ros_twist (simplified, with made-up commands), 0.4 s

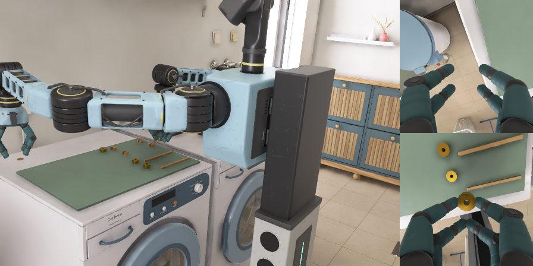R 386 -9 980, 0 0 -100, -26 -96 0, 20, tips 19 -18 130, 19 19 131, -19 5 126, -19 -6 126. L 568 424 996, 0 0 -100, -38 -93 0, 36, tips 19 26 131, 19 -26 131, -19 -26 131, -19 26 131. Base. Camera -483 957 1420, 57 -77 -30, -79 -61 6

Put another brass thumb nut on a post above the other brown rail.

right_twist: {linear: {x: 0.129, y: -0.184, z: 0.020}, angular: {x: 0.00, y: 0.00, z: 0.68}}
right_gripper: {position: 0.005}
right_thumb: {thumb_x: 0.000, thumb_y: 0.000, thumb_z: 0.000}
right_index: {index_x: 0.000, index_y: 0.000, index_z: 0.000}
right_middle: {middle_x: 0.000, middle_y: 0.000, middle_z: 0.000}
right_ring: {ring_x: 0.000, ring_y: 0.000, ring_z: 0.000}
left_twist: {linear: {x: 0.001, y: -0.001, z: 0.000}, angular: {x: 0.00, y: 0.00, z: 0.00}}
left_gripper: {position: 0.036}
left_thumb: {thumb_x: 0.000, thumb_y: 0.000, thumb_z: 0.000}
left_index: {index_x: 0.000, index_y: 0.000, index_z: 0.000}
left_middle: {middle_x: 0.000, middle_y: 0.000, middle_z: 0.000}
left_ring: {ring_x: 0.000, ring_y: 0.000, ring_z: 0.000}
cmd_vel: {linear: {x: 0.000, y: 0.000}, angular: {z: 0.000}}
